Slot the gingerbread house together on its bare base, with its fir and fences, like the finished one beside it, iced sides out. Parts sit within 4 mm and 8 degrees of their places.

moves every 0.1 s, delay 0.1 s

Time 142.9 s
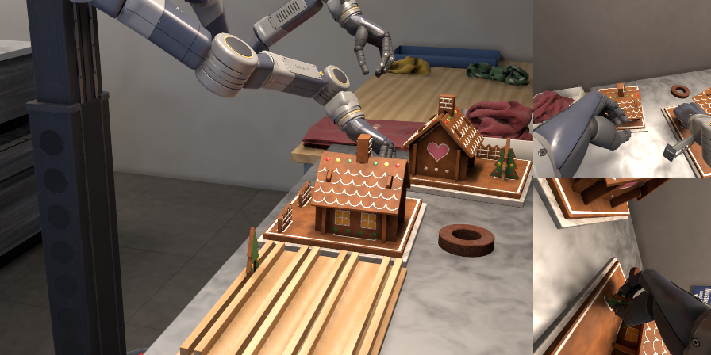C519 R554628593485583447597503476006t517537624i522559624m504557622r490540566l479539560e480562575 L561579659492587451401500517012t515467624i521440625m504439625r488439621l473437609e481584707

Rt499490501i501508501m501508502
Rt499490500m501508502
Rt499492500i501505501m502506502
Ri501502501m501504501
hold
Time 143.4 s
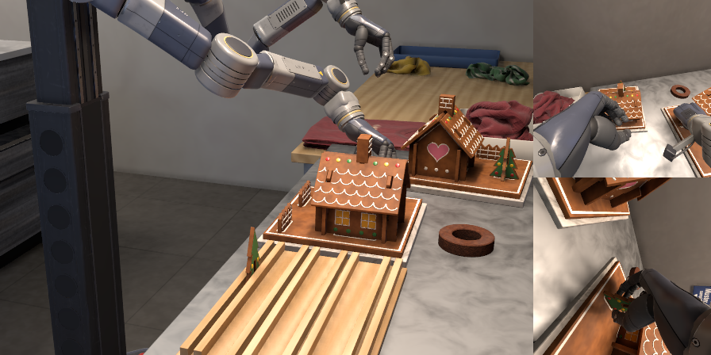C519 R554628593485583447597503476026t515526624i523567625m506567625r490540566l479539560e480562575 L561579659492587451401501517012t515467624i521440625m504439625r488439621l473437609e481584707

R499500500i501501500
hold
Rr499500500
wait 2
R498490499
R498479499
R499469499r501500500
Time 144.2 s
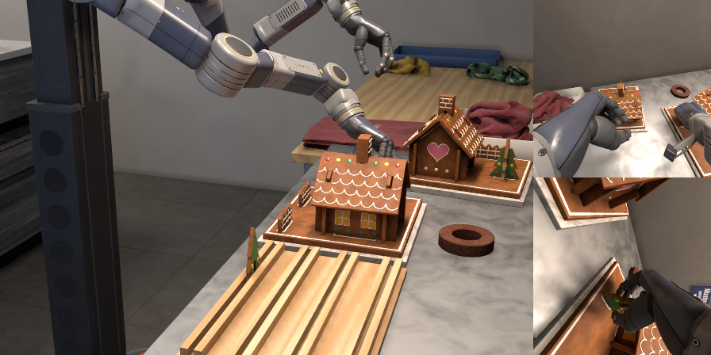C519 R554625594485583447597503476029t515525624i524569625m506569625r489540566l478539560e480561574 L561579659492587451401500517012t515467624i521440625m504439625r488439621l473437609e481584707

R499463499e507487490
R499462499
R499465499
R499473499
R499481499
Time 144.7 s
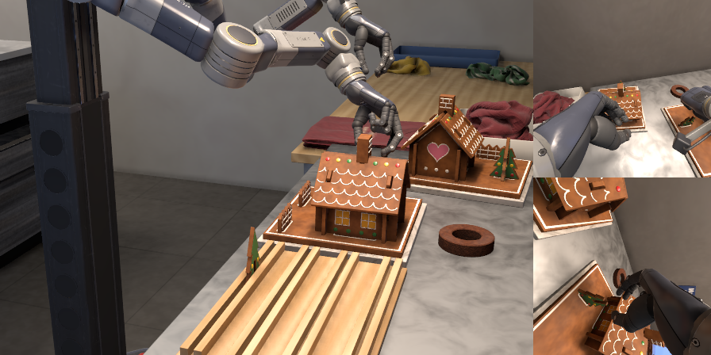C519 R554606594485583447597502476029t515525624i524569625m506569625r490540566l479539560e483556569 L561579659492587451401501517012t515467624i521440625m504439625r488439621l473437609e481584707

R498491499
hold
R499499499
hold
hold
hold
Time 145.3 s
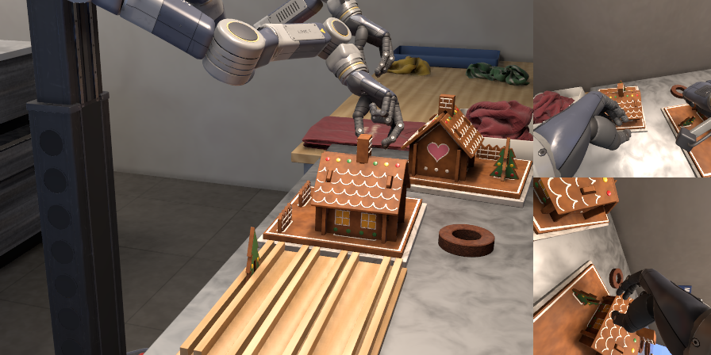C519 R554603593485583447597503476029t515525624i524569625m506569625r490540566l479539560e483554568 L561579659492587451401501517012t515467624i521440625m504439625r488439621l473437609e481584707

Rt500499501i500502501
Rt500491502i499511502m500493496
Rt500478502i497524502m499479478
Rt500470499i495528499m500478463
Rt500473497i495524496m502487461
Ri494513496m501497476
Ri496506498m500498490
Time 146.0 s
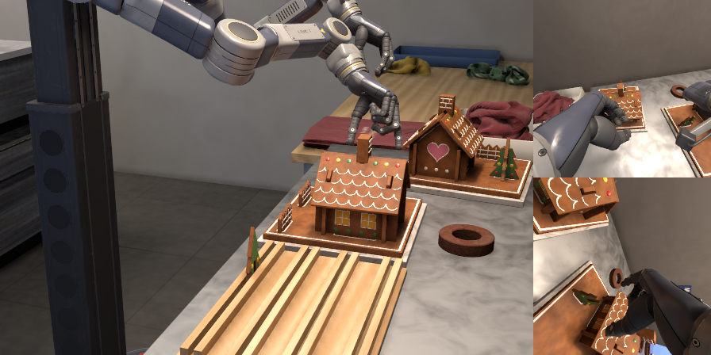C519 R554603593485583447597503476062t515495625i519599626m506545588r490540566l479539560e483554568 L561579659492587451401501517012t515467624i521440625m504439625r488439621l473437609e481584707

Rm500498494
hold
hold
R498488499t500507501i500492502
R497475498t500511501i500489501
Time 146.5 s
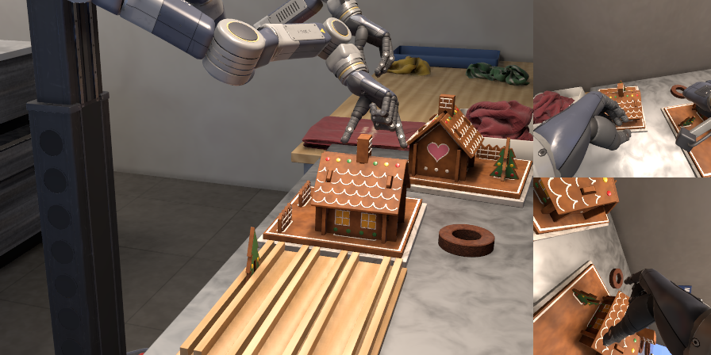C519 R554603593485583447597503476071t515488623i515606624m506543575r490540566l479539560e483554568 L561579659492587451401501517012t515467624i521440625m504439625r488439621l473437609e481584707

R495462494t500514501i500488501e505485490
R491455489500501499500t500512500i500489500e504483485
R484457479500503498500t500512500i500488500e499488477
R476466470500504498500t500513500i500488500e494495470
R471481462499505498500t500512500i500488500e487503465
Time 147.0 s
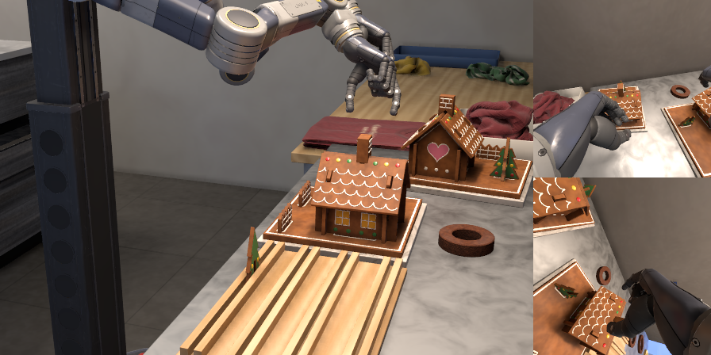C519 R550583589485584447597501474043t515507624i515587625m506543574r490540566l479539560e484548560 L561579659492587450401501517012t515467624i521440625m504439625r488439621l473437609e481584707

R468494457499506498500t500511500i500488500e480510464
R467505456499506498500t500509500i500490500e474514464
R467512458499506498500t500507500i500495500e470516466
R468515459500506498500t500503500i500497500e466517468
R468516458500506498500i500497499e463516470
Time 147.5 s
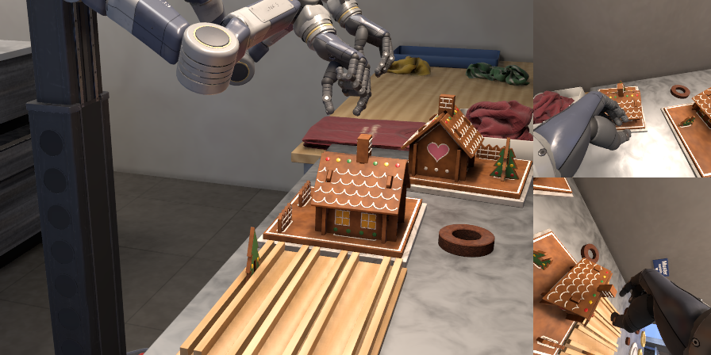C519 R533581566484584448593496465019t515523625i516570626m506543574r490540566l479539560e472554540 L561579659492587451401501517012t515467624i521440625m504439625r488439621l473437609e481584707

R468516458499505497500t500506498i500491498m500500498r500500499l500500499e460514472
R468516459499505497500t500501500i499500500m500501500r499500500l501500500e456513474
R468515459499506498500e455511478
R469515459499506498500m500500501l500500501e453508480
R469516459500505497500i500501500e450506483
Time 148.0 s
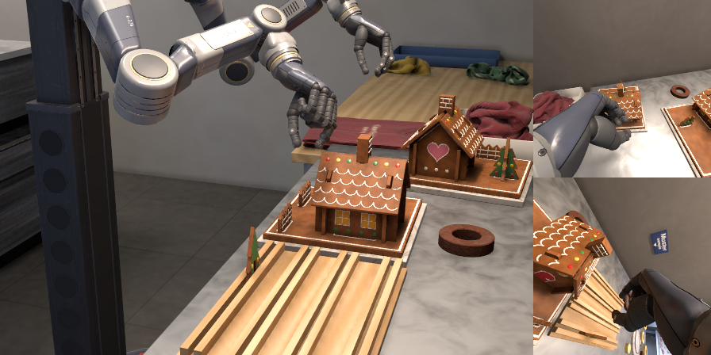C519 R515590543483584449589491455015t515525624i515568625m506544574r490540566l479539559e447562525 L561579659492587451401501517012t515467624i521440625m504439625r488439621l473437609e481584707

R469517459500505497500e448504486
R469518460499505498500r501500500e449502490
R470519462499505498500e451499494
R474521467500505498500e458499498
R480522474500504498500e468499500
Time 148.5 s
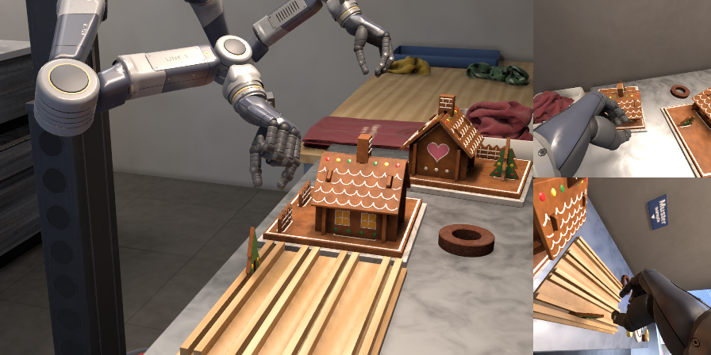C519 R498600521482585450584486447016t515525625i515569625m506543574r490540566l478539560e419563518 L561579658492587451401501517012t515467624i521440625m504439625r488439621l473437609e481584707

R488519484
R495514494
R498508499
hold
hold
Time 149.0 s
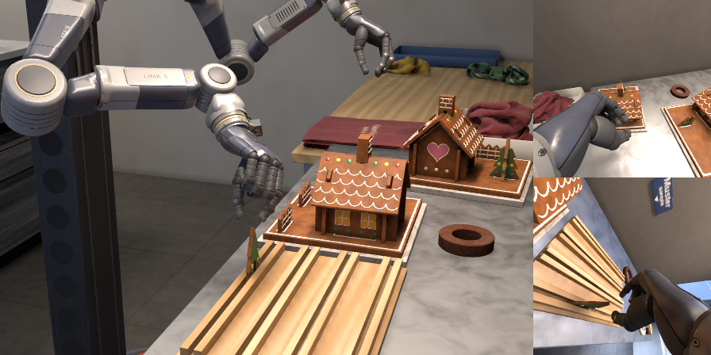C519 R492610514482585450582485444016t515525625i515569625m506543574r490540566l478539560e409563519 L561579658492587451401500517012t515467624i521440625m504439625r488439621l473437609e481584707

hold
hold
hold
R500499501
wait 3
R499508501t500506500i500496500
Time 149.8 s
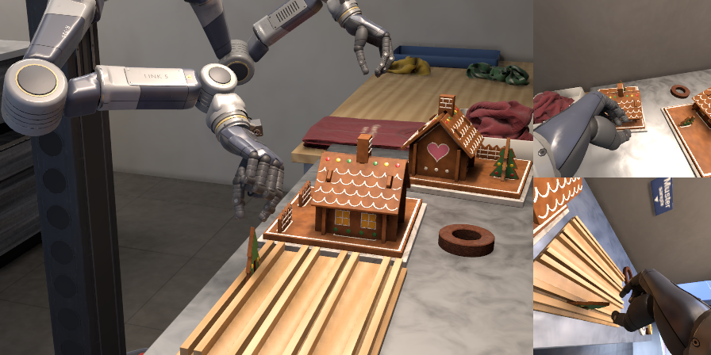C519 R492609514482585450582485444016t515525625i515569625m506543574r490540566l478539560e409564519 L561579658492587451401501517012t515467624i521440625m504439625r488439621l473437609e481584707

R499517501500501500500
R499519500i500496500
R499516501i500499500
R499509500t501507498i501493498m500500499r500500499l500500499
Rt500502499i500498499m500501500r499500500
